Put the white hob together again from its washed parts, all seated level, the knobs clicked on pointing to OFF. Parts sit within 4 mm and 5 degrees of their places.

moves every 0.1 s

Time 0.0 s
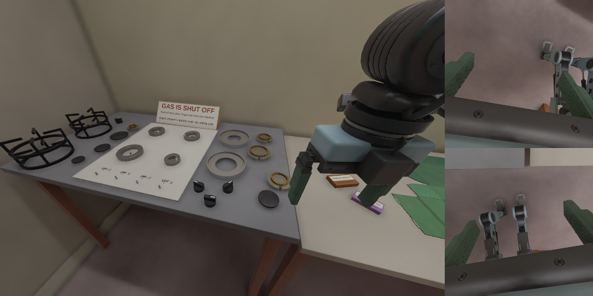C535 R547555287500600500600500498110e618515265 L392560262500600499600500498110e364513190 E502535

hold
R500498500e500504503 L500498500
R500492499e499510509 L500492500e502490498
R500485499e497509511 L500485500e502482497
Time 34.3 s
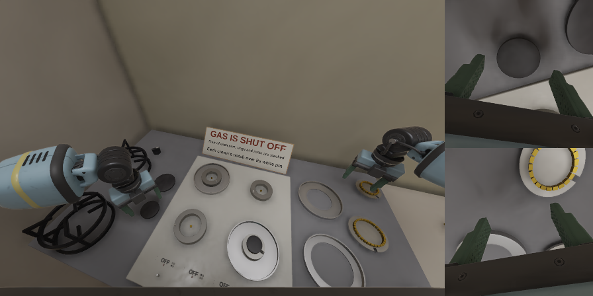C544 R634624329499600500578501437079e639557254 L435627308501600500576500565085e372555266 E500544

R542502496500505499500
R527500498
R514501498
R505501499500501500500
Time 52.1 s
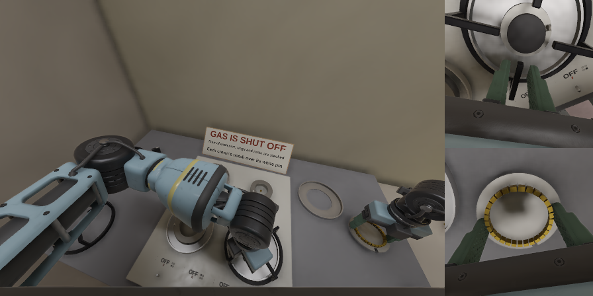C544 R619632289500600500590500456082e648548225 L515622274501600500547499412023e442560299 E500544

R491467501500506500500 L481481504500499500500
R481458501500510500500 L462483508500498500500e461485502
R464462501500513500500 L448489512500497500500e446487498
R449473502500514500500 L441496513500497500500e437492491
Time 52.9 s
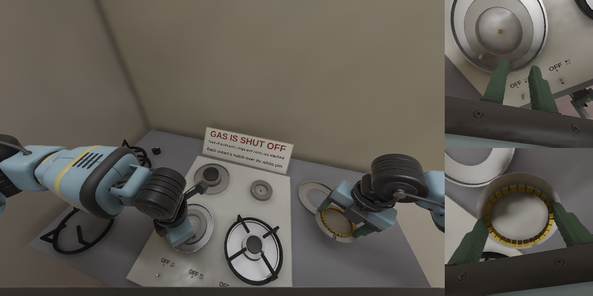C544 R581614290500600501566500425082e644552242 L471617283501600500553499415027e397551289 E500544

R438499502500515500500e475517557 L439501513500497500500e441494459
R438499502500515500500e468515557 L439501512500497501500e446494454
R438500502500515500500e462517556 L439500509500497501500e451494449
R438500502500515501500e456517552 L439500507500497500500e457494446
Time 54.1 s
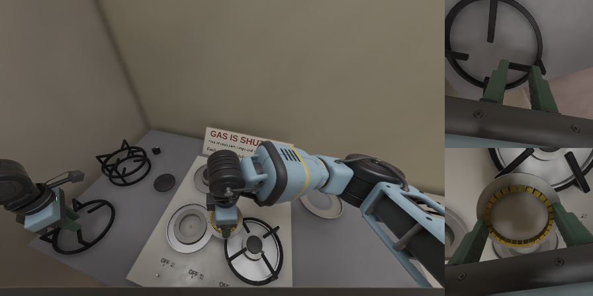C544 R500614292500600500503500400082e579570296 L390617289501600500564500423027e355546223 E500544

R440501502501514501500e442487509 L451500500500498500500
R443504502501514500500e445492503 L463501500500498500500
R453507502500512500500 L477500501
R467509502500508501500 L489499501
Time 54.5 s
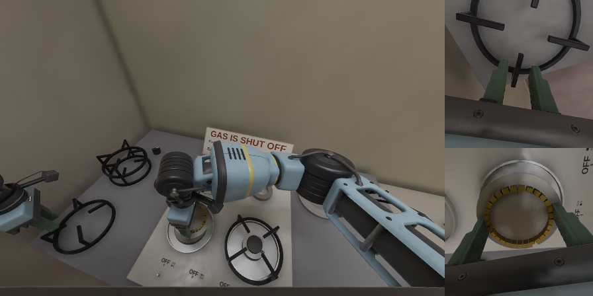C544 R479616293501600500485500401082e555567298 L377618289501600500566499425027e355546216 E500544

R483509501501505501500 L496500500
R494506501
R499503500 L501500500
R500501500
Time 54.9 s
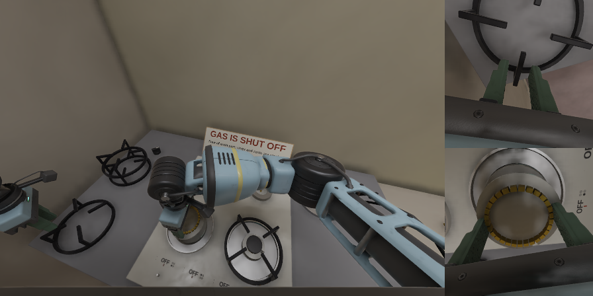C544 R474619293500600501481501402082e550568297 L376618289501600500566500425027e355546216 E500544

hold
hold
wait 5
R501505501
R502511502 L501501499
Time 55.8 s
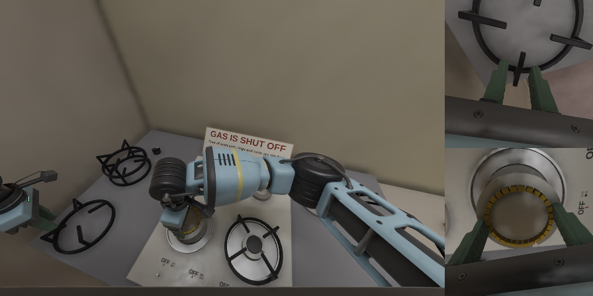C544 R475620294500600501481501402082e550569297 L376618289501600500566500425027e355546216 E500544

R502516502499500500500 L502507499500500501500
R502518501 L503514499
R501515500 L502519499
R500510500 L501519499
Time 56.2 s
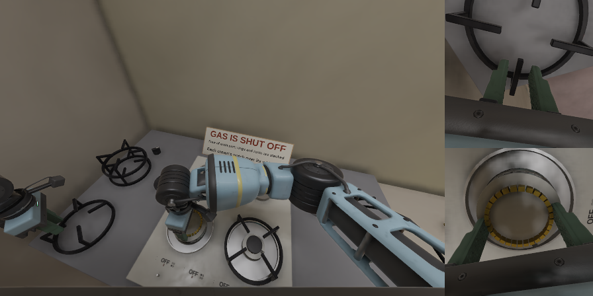C544 R475628294500600500481500402082e551572295 L377624288500600500566500425027e355546217 E500544

R500506500 L500514500
R500504500500500500515 L500507500500500501473
hold
hold
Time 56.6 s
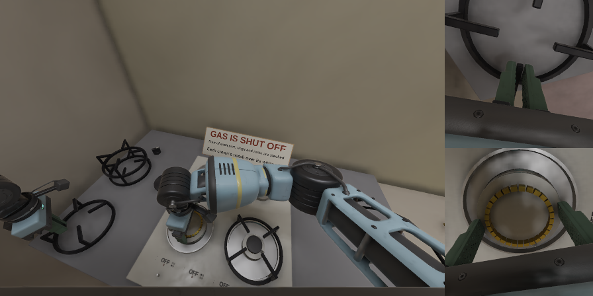C544 R475630294500600499481500402097e551573295 L377627288499600500566501425008e355547219 E500544

hold
R500499500 L500499500
R500493500 L500491500
R502485501500500500460 L500480500
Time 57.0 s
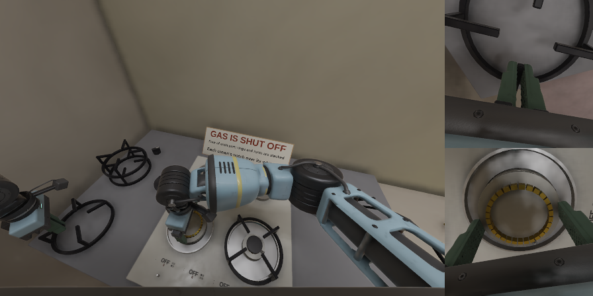C544 R475627294500600499481499402096e552573295 L377625288499600500566500425007e355547218 E500544

R515482508500500500460 L501463501
R531484516500501500460 L502448501
R543490523500502500460 L508441504501499499500
R549496527500502500460 L516442510500498499500
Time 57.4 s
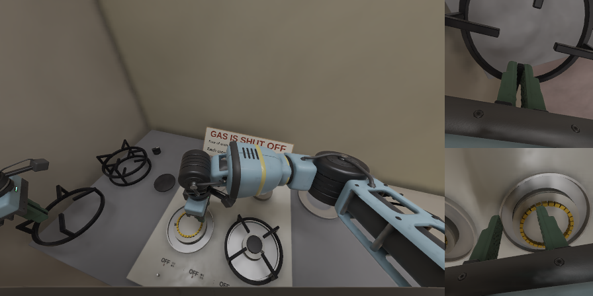C544 R490622302500600500479500402038e563569298 L379603290499600500566500425007e355545216 E500544

R551501529 L529454520
R552502529500501500500 L541468529501499500500
R552503528500502500500 L549485534501499500500
R551502528500502500500 L552497535e511493554
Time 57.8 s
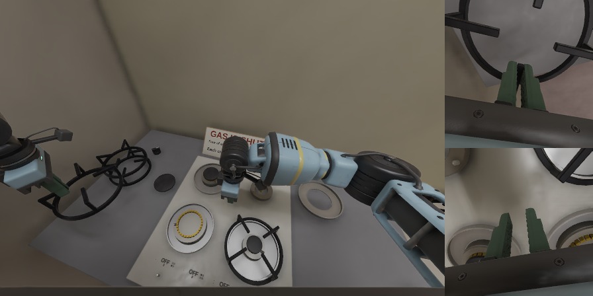C544 R512622314500600500477500403020e584567296 L397593302499600499568500427007e357543233 E500544

R551502528 L552504535500499499500e517491556
R552502528500502500500 L551505536501499499500
R552501528500502500500 L552506535501499499500
R552502528500502500500 L552506535501499499500
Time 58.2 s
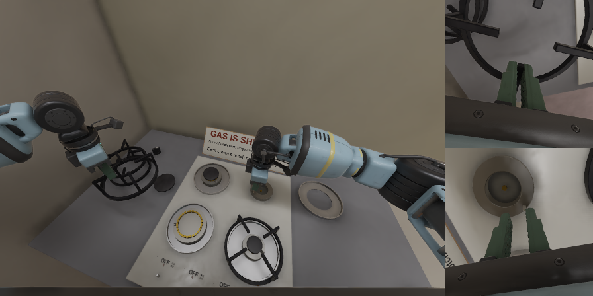C544 R535623327500600500475500403020e600565291 L419595318499600499569500428007e366541258 E500544

R551502528500502500500 L552506535501499499500
R551502528 L552505536501499499500
R550502527500501500500 L552506536e542500543
R547502526500502500500 L552507535501499499500e545500539
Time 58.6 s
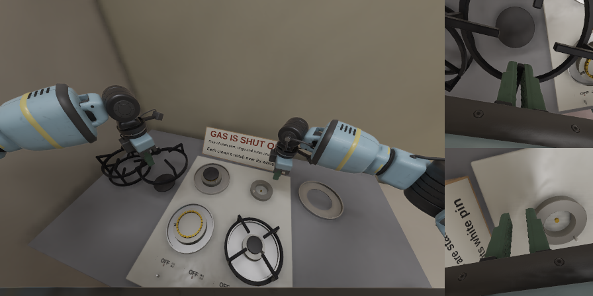C544 R557624339499600499472499404020e610563285 L442599333499600499570500429007e383541279 E500544

R539502521 L549512533e546504534
R530501516 L543518530501499499500e543509527
R518501509 L530522522e532512518
R509500504500501499500 L517522513e519511509
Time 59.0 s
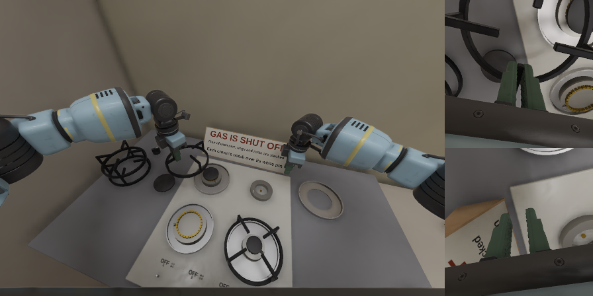C544 R568625345500600499471499404020e612562284 L459608344499600499571500430007e402545291 E500544

L506515506
R500499500 L500506502
L499502500
hold
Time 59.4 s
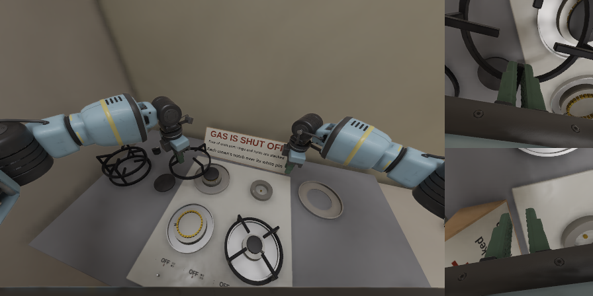C544 R569625346500600499471499404020e612562284 L460611346499600499571500430007e404547293 E500544

hold
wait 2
L499498500
R500500499
L500498500501500499500
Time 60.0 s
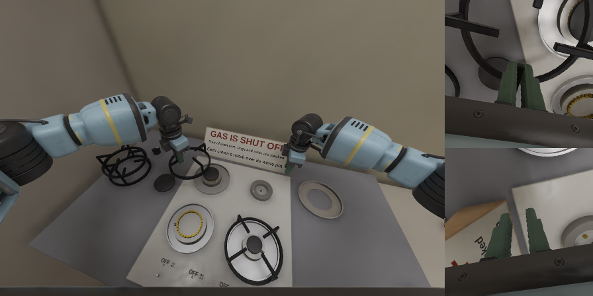C544 R569625346500600499471500404020e612562284 L459611346499600499571500430007e404547293 E500544

hold
hold
B499500499
B496504490
B490512474
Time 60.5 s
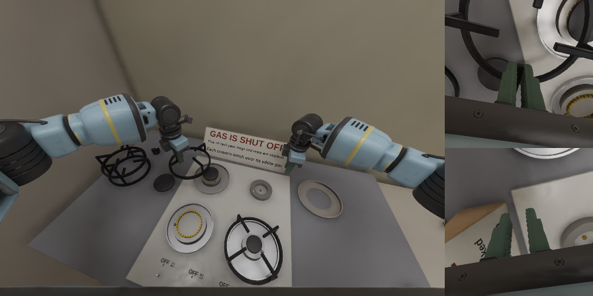C544 R569625345500600499471499404020e612562283 L459611346500600500571500430007e404547293 E500544

B483521457
B479528445
B477531439
R499499500 B477530439
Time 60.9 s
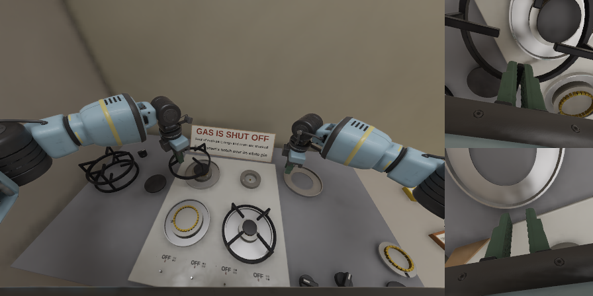C544 R569625346500600499471500404020e612562284 L459611346500600500571500430007e404547293 E500544

B479527446
B484521457
B490513473
hold
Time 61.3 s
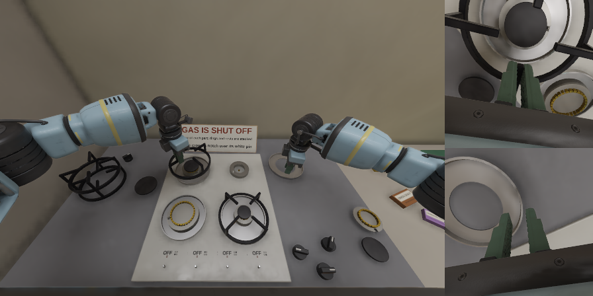C544 R569624346500600500471500404020e613562285 L460611346500600500571500430007e404547293 E500544

hold
hold
hold
hold
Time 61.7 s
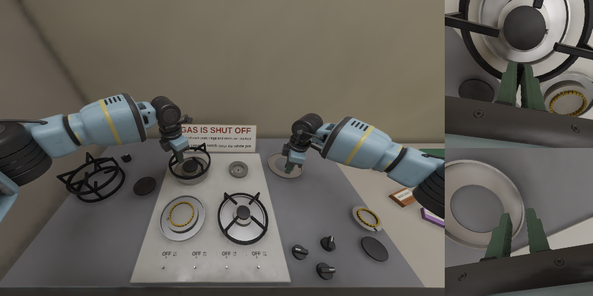C544 R569625346500600499471499404020e612562284 L459611345500600500571500430007e404547292 E500544

hold
hold
L500506500
R500501500 L500515500
